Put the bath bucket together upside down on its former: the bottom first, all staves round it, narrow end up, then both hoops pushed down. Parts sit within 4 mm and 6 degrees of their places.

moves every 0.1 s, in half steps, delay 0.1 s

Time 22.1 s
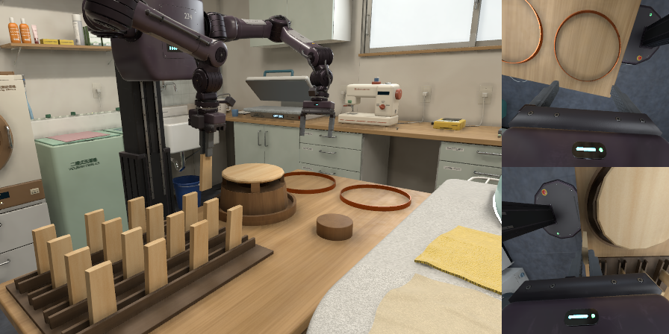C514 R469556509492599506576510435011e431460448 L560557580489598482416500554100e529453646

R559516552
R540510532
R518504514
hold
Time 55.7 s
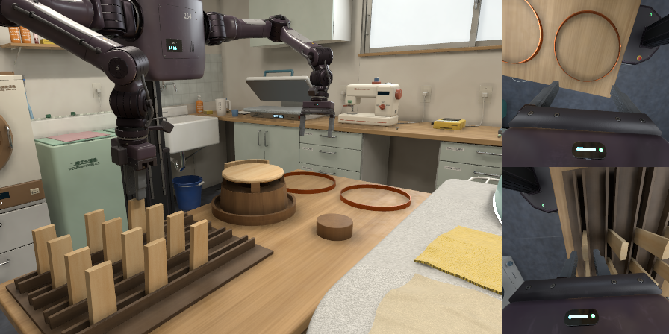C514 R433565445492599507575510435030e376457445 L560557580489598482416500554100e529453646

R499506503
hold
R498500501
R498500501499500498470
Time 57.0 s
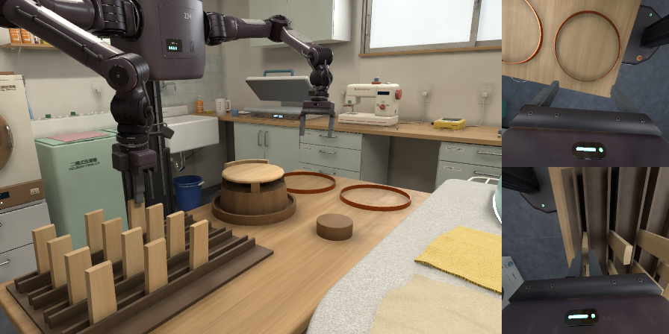C514 R433568445492599507575511435011e377457445 L560557580489598482416500554100e529453646

R510438531500510500500
R525452559501520502500
R539474586501528502500
R549492605500534500500
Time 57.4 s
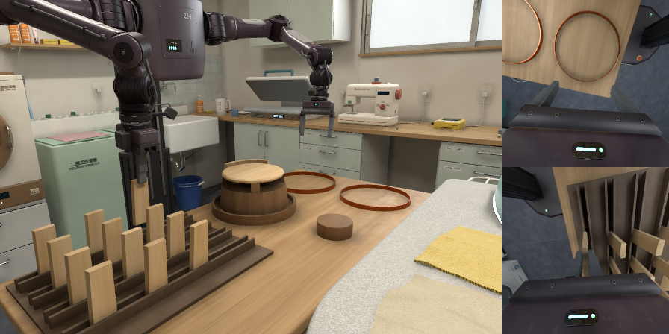C514 R436556452492599507570511429011e375456446 L560557580489598482416500554100e529453646

R552498613500538500500
R553498615500538500500
R552500613502538499500
R552500613501540497500e606510498
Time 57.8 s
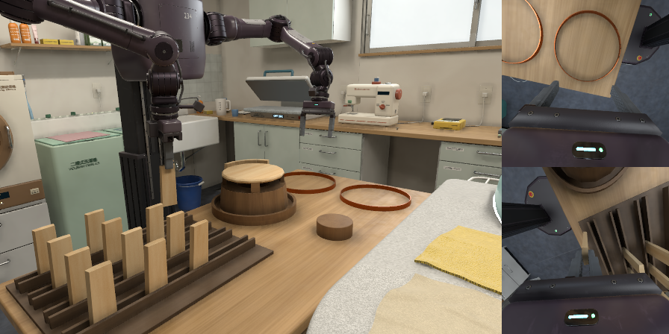C514 R447555476494599509548511413011e390456442 L561557580489598482416500554100e529453646

R550498614499540498500
R551498611500538500500
R551500611502538499500
R553500610500540500500
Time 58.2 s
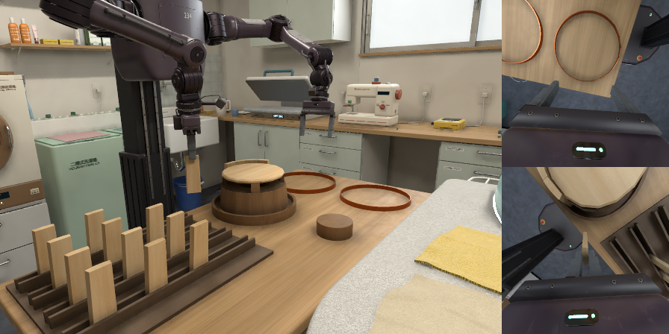C514 R459555501497599510521510403011e415460443 L560557580489598482416500554100e529453646

R558498606500540500500e619522553
R568498600499540498500e612516564
R581498587499540498500e597516568
R593498574502538499500e588494573
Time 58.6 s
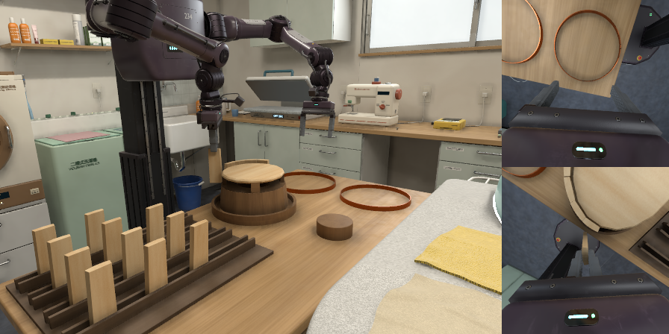C514 R473555524500599510491510401011e441465455 L561557581489598482416500554100e529453646

R603498557502538499500e574486570
R612498536499540498500e560496567
R616498513499540498500e546500559
R613500489499538498500
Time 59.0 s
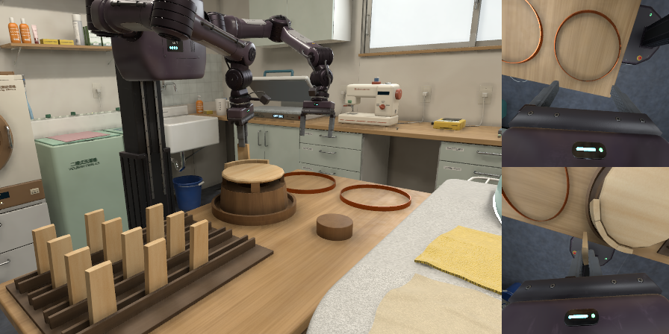C514 R497555537503600509461510408011e459464471 L561557581489598482416500554100e529453646

R595508453501534497500
R567516429501530497500
R533518429499520498500
R506514444499510498500
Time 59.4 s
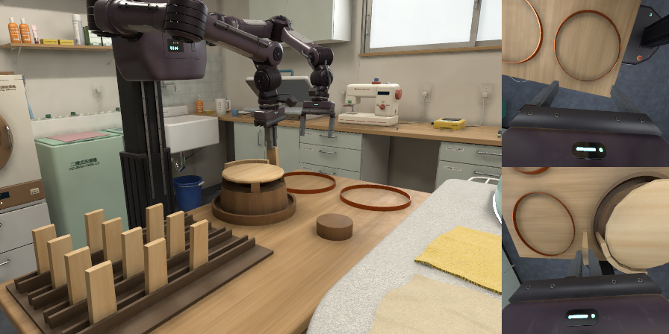C514 R518557530506599509439510422011e462465476 L561557581489598482416500554100e529453646

R496506472
R495500493
hold
R497500499
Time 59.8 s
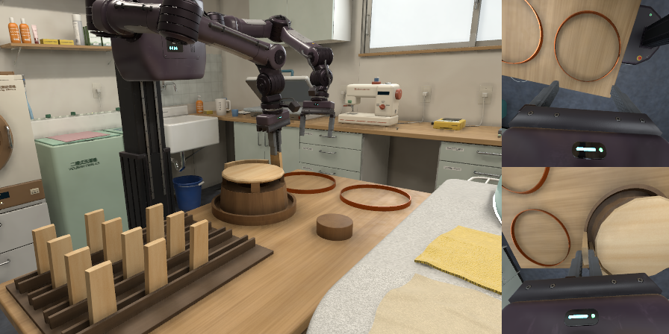C514 R520559522507599508435511425011e460466473 L560557580489598482416500554100e529453646

hold
R491504488
R487512482501500502500
R486518486
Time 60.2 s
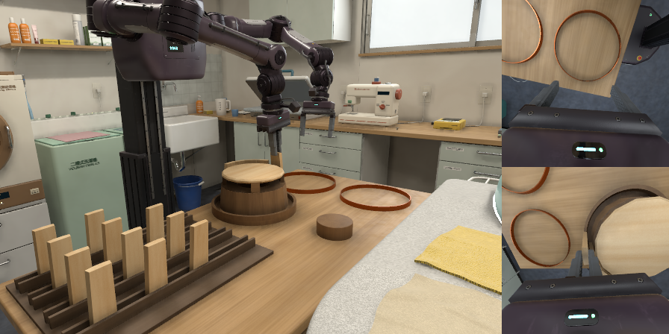C514 R519560521507599508435510424011e460466473 L561557581489598482416500554100e529453646

R490522495
R494518500
R496514501
R496510501
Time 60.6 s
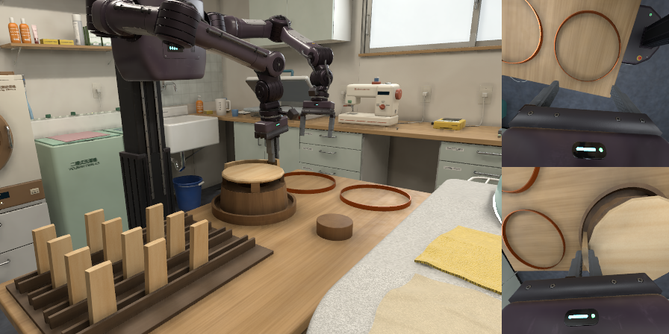C514 R518565520506600508435510425011e459468472 L561557580489598482416500554100e529453646

R496506500502500499510
R495500498502500499508
hold
hold
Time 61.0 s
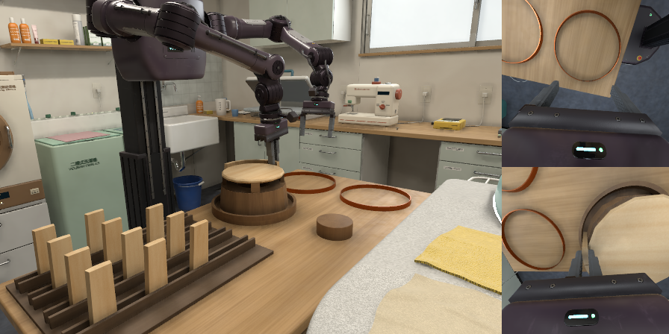C514 R518566520506599509435511425011e458469472 L561557580489598482416500554100e529453646

hold
hold
hold
hold
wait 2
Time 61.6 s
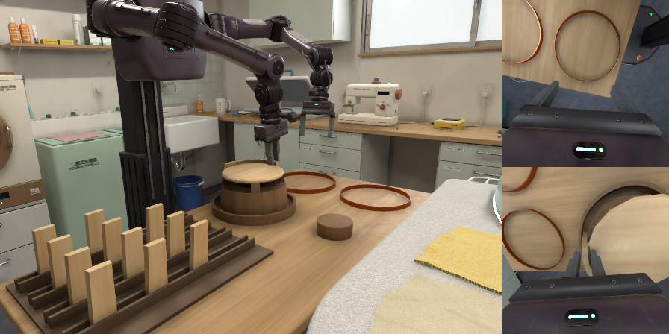C514 R517566520506599509435511425019e458469472 L561557580489598482416500554100e529453646

hold
R496498500
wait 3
R494476496
R488454485500496500511
R464458456500480500500
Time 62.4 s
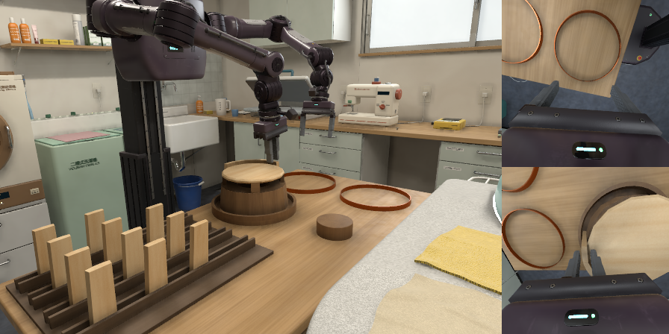C514 R517563519506599509436511424019e458468471 L561557580489598482416500554100e529453646

R438474427500464500500
R425486411500454500500
R421490406500450500500e432468440
R421492406500450500500e426466447
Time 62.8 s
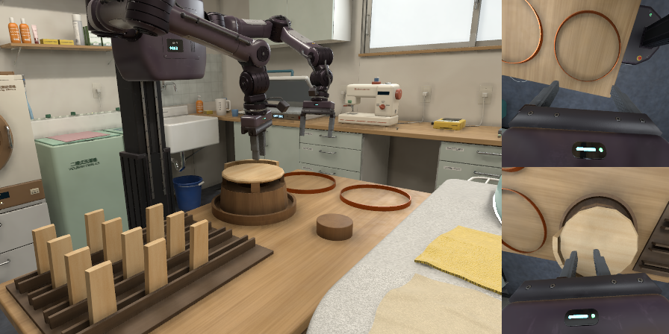C514 R506558505504599510455510411030e447462458 L560557580489598482416500554100e529453646

R424492407500452500500e424470454
R424496407500452500500
R422500408500450500500
R421500406500450500500
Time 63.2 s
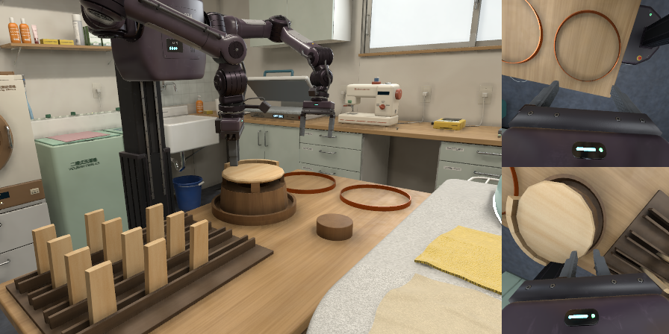C514 R487556482500599511496511401030e429455447 L561557581489598482416500554100e529453646

R422500404500452500500
R422504404501450502500
R421506406501450502500e441484491
R423508405500450500500e442494494
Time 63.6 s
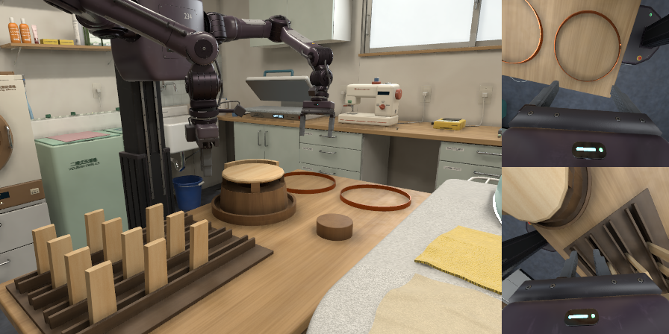C514 R470557461496599510533511406030e411452442 L560557580489598482416500554100e529453646

R425508407500450500500e443508496
R424510409500452500500e444510498
R429508416500456500500e451512500
R445504435498466501500
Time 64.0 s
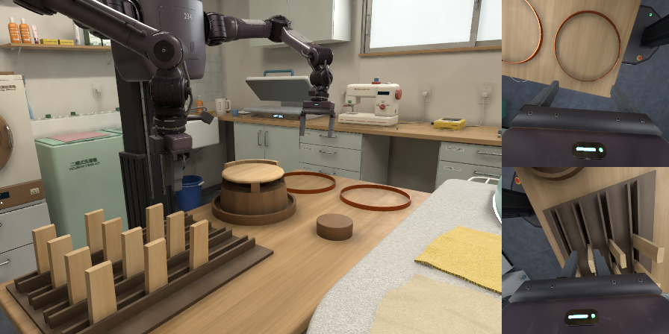C514 R454559440493599509565511425030e397452441 L560557580489598482416500554100e529453646

R465502458498476501500
R484500480
R494500496500496500500
hold
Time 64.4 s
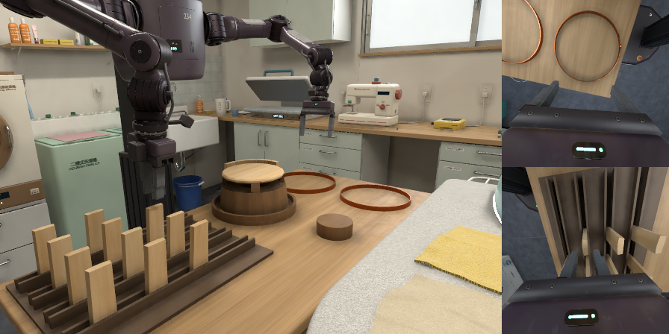C514 R447560432492599507575511435030e391453442 L560557580489598482416500554100e529453646

hold
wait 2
R501498502
R501500504
hold
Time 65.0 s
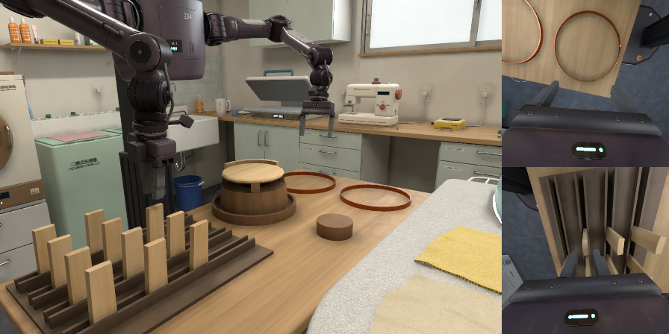C514 R447560432492599507576511435030e391453442 L560557580489598482416500554100e529453646

hold
hold
R497516503
R495532504
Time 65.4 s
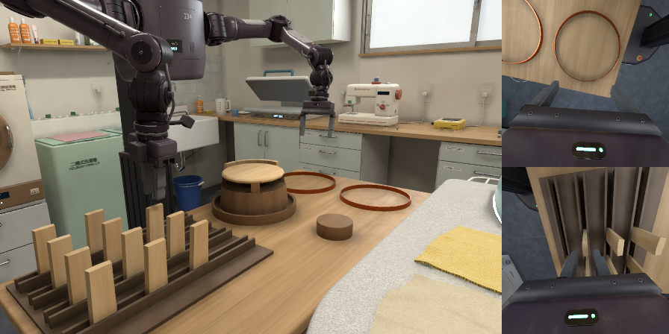C514 R448560432491599507576511435030e391453442 L560557580489598482416500554100e529453646

R495532504
R495524504
R497514503
R499506503
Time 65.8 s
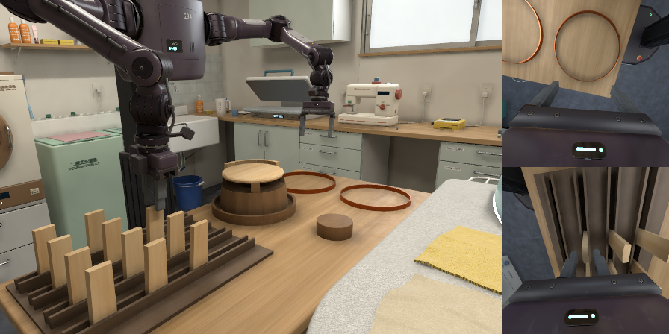C514 R447567433491599507576511435030e393456442 L560557580489598482416500554100e529453646

R498502501
R498500501
hold
R498498501499500498470
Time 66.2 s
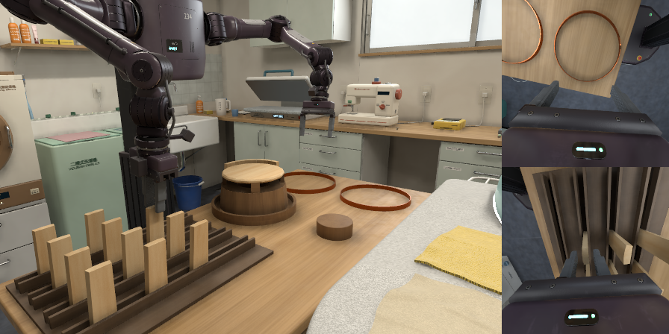C514 R447568433491599507576511435030e393456442 L560557580489598482416500554100e529453646

hold
hold
hold
hold
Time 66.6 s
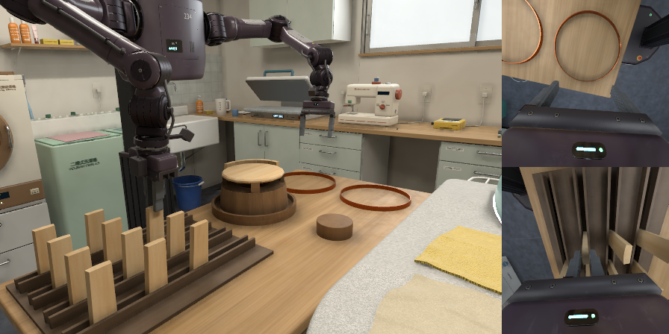C514 R447568433492599507576510435012e393456442 L560557580489598482416500554100e529453646

hold
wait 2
R499468503
R504440505500504500500
R528438517500516500500
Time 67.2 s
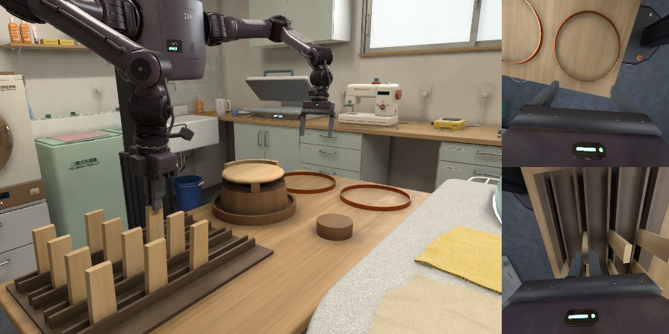C514 R447567433492599507576511435011e392455442 L560557580489598482416500554100e529453646

R559452531501528502500
R590472545501540502500
R609492555500548500500 L501500502501500502500
R615500559500552500500
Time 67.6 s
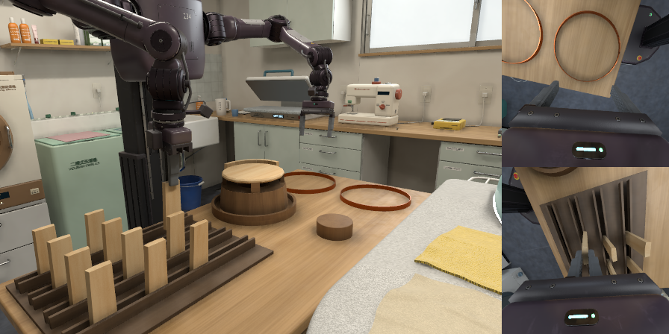C514 R459555439493599509561511421011e398453441 L560557580489598482416500554100e529453646

R612498558500552500500e600512515
R612498558499552498500e600510520 L496498501
R612498558499552498500
R611498556499552498500
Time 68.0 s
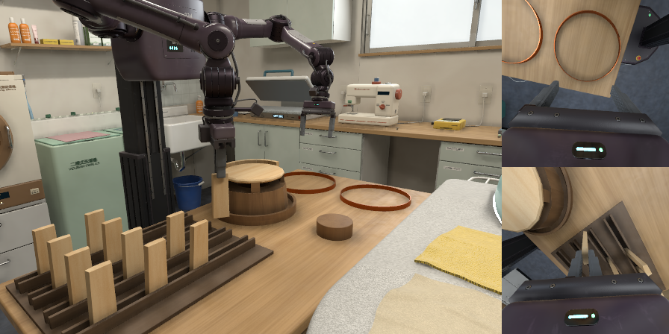C514 R486555451497599511525511404011e420455444 L561557580488598483416499554100e529453646

R611498556499554498500
R613498555499554498500
R613498555499552498500
R607498560499552498500
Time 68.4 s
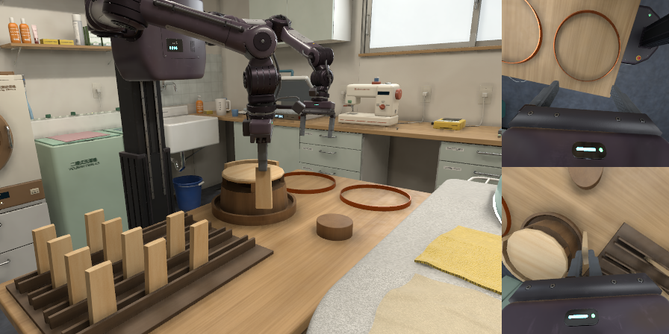C514 R511555464501599511485511402011e440460454 L561557580488598483416499554100e529453646

R599498569497554499500
R582498586497554499500
R561498603499554498500
R537500612499554498500
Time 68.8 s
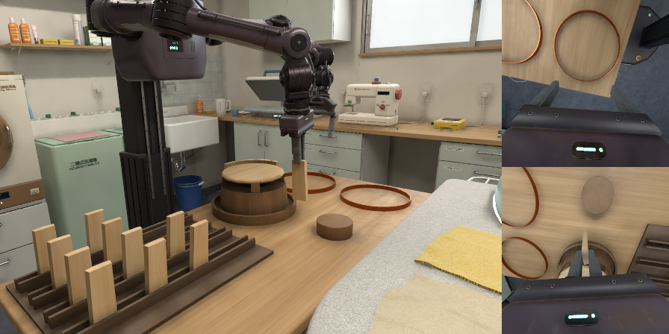C514 R532555477505599509451510413011e459465471 L561557580488598482416499554100e529453646

R513504613500554500500
R470512600500546500500
R432516580500538500500
R431514554502528499500
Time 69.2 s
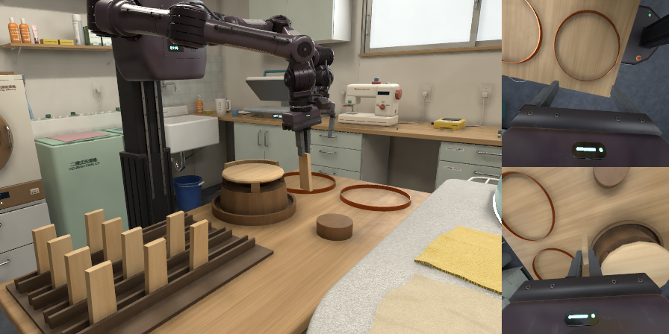C514 R537557505508600505419510443011e463470478 L561557581488598482416500554100e529453646

R448510533502516499500
R472506515500508500500e496502495
R491500505
hold
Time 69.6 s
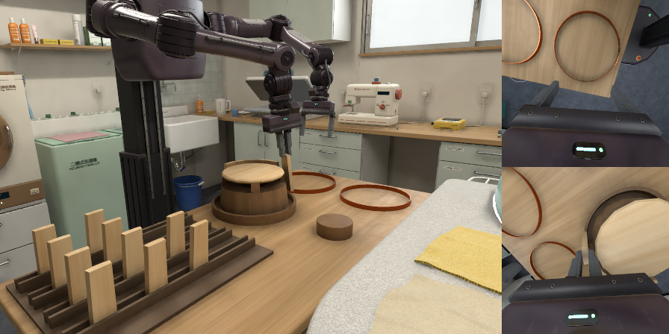C514 R526559513510599504411511455011e458474473 L560557580488598483416500554100e530453646

R497498499
hold
R495498498
R495498498
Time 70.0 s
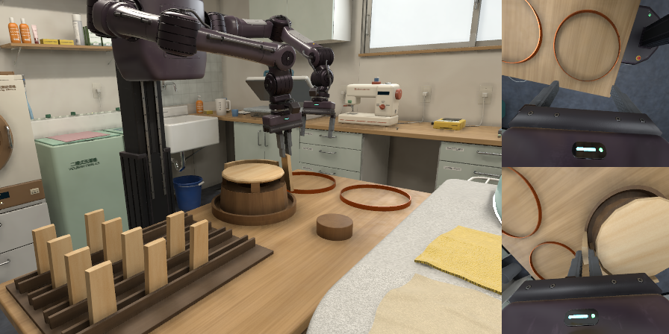C514 R526559513509599504411510455011e458473473 L561557581488598482416499554100e530453646

R494498496
hold
R496498500
hold
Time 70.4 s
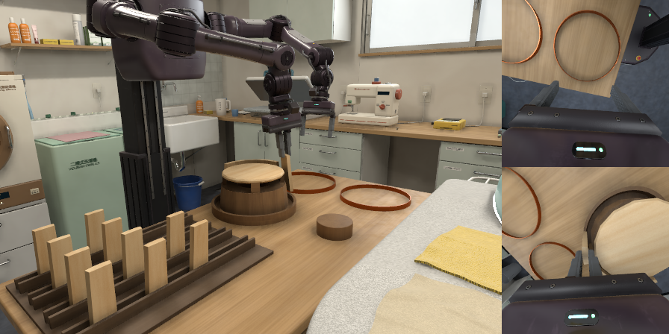C514 R526559513510599504411510455011e458473472 L561557580488598482416499554100e530453646

hold
R487506499503500501500
R480514497
R484520498
R491522499
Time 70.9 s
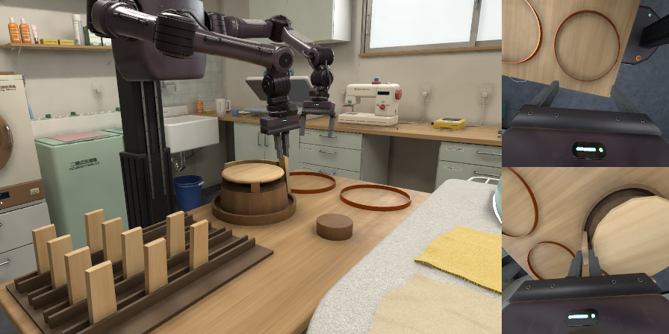C514 R525560513509599505411510455011e457474471 L561557581488598482416499554100e530453646

R494518500
R494512502
R496510501
R496506500500500500510
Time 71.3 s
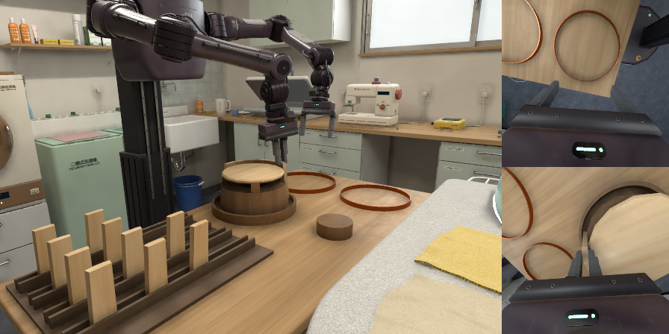C514 R523565512509599505411510455011e456477472 L561557580488598482416499554100e530453646

R496502500500500500508
hold
hold
hold
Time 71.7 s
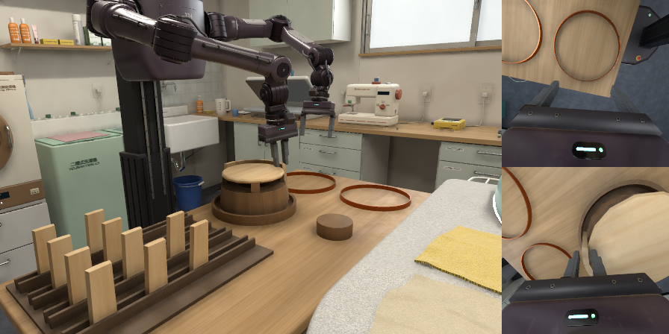C514 R523566513509599505411510455021e456477472 L561557580488598482416500554100e530453646

hold
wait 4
R498498501
hold
hold
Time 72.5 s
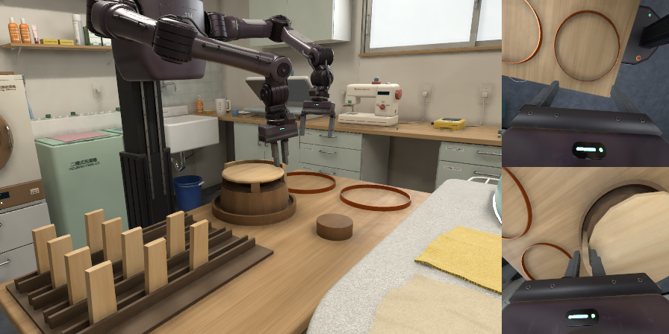C514 R523566513509599505411510455019e456477472 L561557580488598482416499554100e530453646

hold
R492474497500498500500
R487454488500494500511
R466458457499476498500
R445474425502454499500
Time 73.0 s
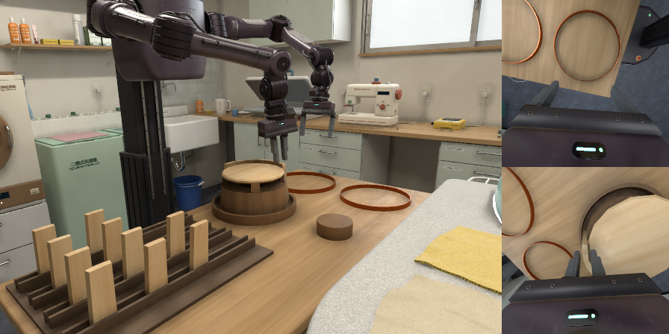C514 R522561512509599505412510453019e455475470 L561557581488598482416499554100e530453646

R436486405502442499500
R433490399500440500500
R432492400500440500500
R433494404500438500500
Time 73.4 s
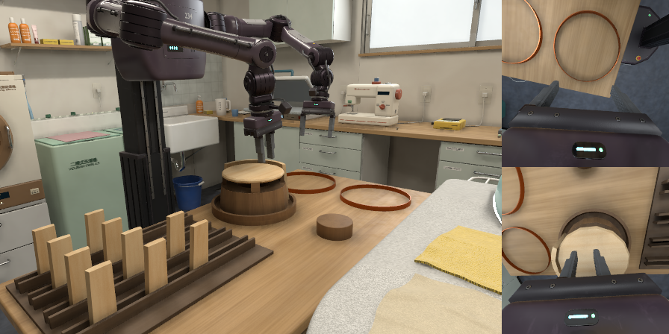C514 R509557492507599509437511423030e441469455 L560557580488598482416499554100e530453646

R430496403500438500500
R432498402500438500500
R432500400500438500500e448472477
R432502400500438500500
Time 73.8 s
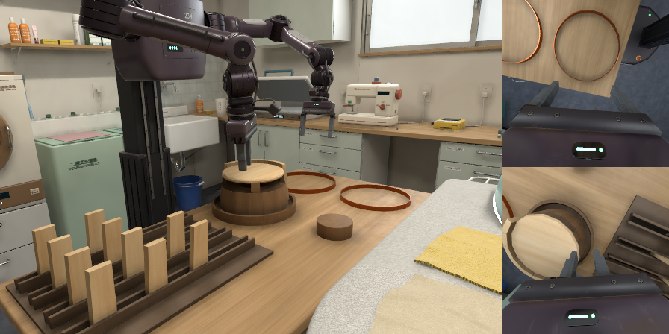C514 R495557471502599511480511403030e425464446 L561557581488598482416499554100e529453646

R432504400500438500500
R432506400500438500500
R432508400500438500500
R432508400500438500500
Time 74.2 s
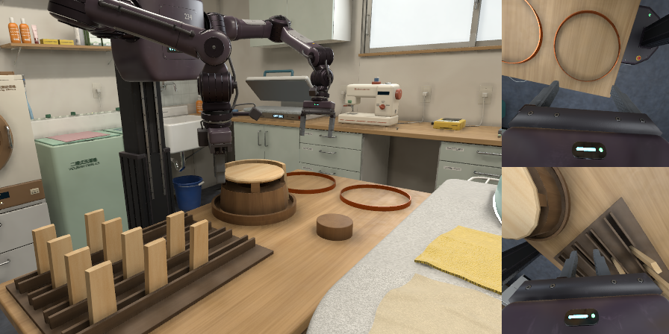C514 R480558448497599511527511404030e414459443 L561557580488598482416500554100e529453646

R435508403500440500500
R440508410500444500500
R452506431498456501500
R468502455498472501500
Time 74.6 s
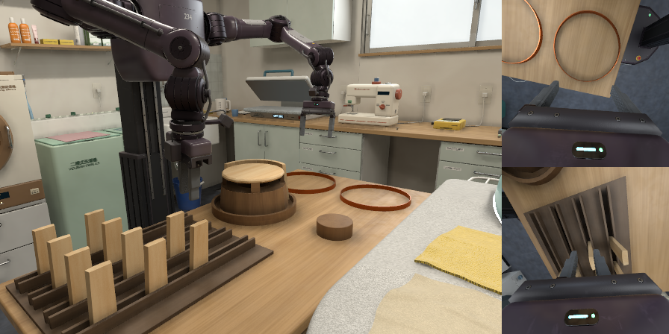C514 R466560426493599509566512426030e408457442 L560557580488598482416500554100e529453646

R484500480500486500500
R494500496
hold
hold
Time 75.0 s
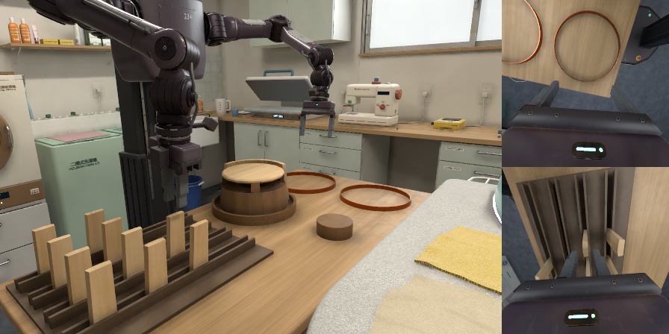C514 R462560420492599508575511435030e407457442 L560557580488598483416499554100e529453646

R499498503
hold
R499498503
R501498504
hold
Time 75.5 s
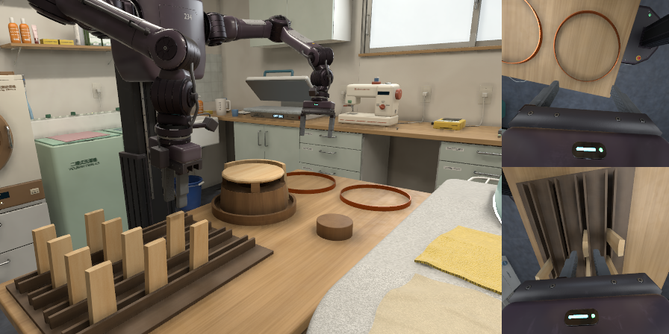C514 R462560420492599508575511435030e407457442 L560557580488598483416499554100e529453646

hold
hold
R494516502e515500501
R493532503498500501500e516512502
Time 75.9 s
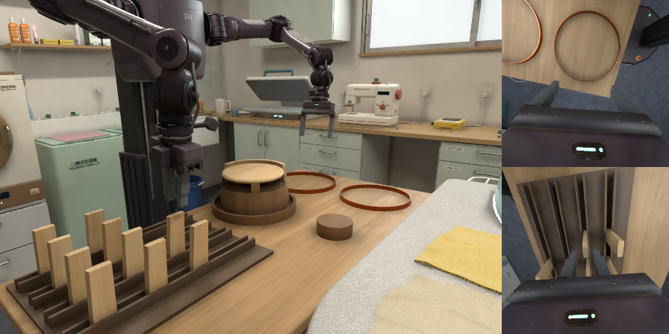C514 R462561420492599508575511435030e407457442 L560557580488598482416499554100e529453646

R493532503e510516505
R494524502e510514503
R496514501499500498500e507508502
R496506501
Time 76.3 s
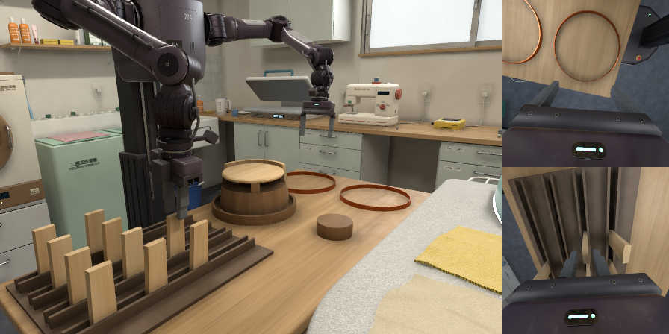C514 R461568421491599507575511435030e409459442 L560557580488598482416500554100e529453646

R496502501
hold
hold
R498498501500500500470
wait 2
